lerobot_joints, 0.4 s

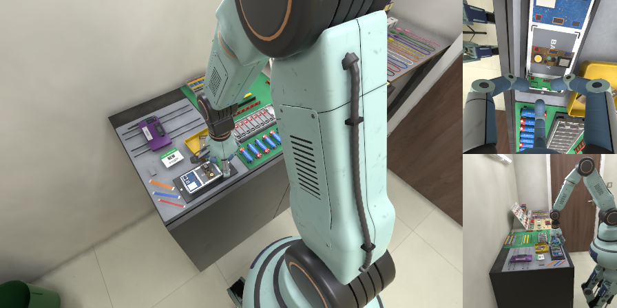R joints 4 19 128 0 29 19, 362 -29 33, -2 -1 -100, 93 -38 -2, 37, tips 0 -27 132, 23 13 133, -23 13 133. Torso joints 304. Camera 29 169 643, 47 -33 -82, -57 -82 0
{"j1.pos": 4.0, "j2.pos": 19.1, "j3.pos": 127.9, "j4.pos": -0.4, "j5.pos": 28.6, "j6.pos": 18.5, "grip.pos": 26, "thumb_x.pos": 0.0, "thumb_y.pos": -26.7, "thumb_z.pos": 132.2, "index_x.pos": 23.2, "index_y.pos": 13.2, "index_z.pos": 132.8, "middle_x.pos": -22.8, "middle_y.pos": 13.2, "middle_z.pos": 132.6, "t1.pos": 303.9}

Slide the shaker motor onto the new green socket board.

{"j1.pos": 4.3, "j2.pos": 19.3, "j3.pos": 127.5, "j4.pos": 0.3, "j5.pos": 28.1, "j6.pos": -10.5, "grip.pos": 26, "thumb_x.pos": 0.0, "thumb_y.pos": -26.6, "thumb_z.pos": 132.2, "index_x.pos": 23.1, "index_y.pos": 13.1, "index_z.pos": 132.8, "middle_x.pos": -23.1, "middle_y.pos": 13.3, "middle_z.pos": 132.7, "t1.pos": 303.9}
